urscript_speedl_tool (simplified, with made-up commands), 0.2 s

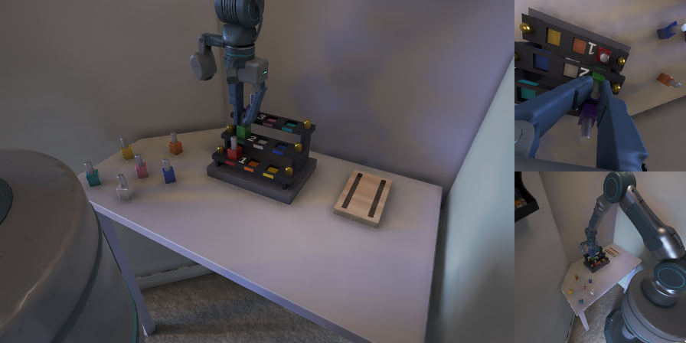R -43 333 677, -3 100 2, -88 -4 47, 14. Camera 475, -1 59 81, 100 1 0

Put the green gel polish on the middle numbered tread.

speedl(in_tool([-0.001, -0.002, 0.024, 0.00, -0.01, 0.02]), a=5)
rq_move(231)
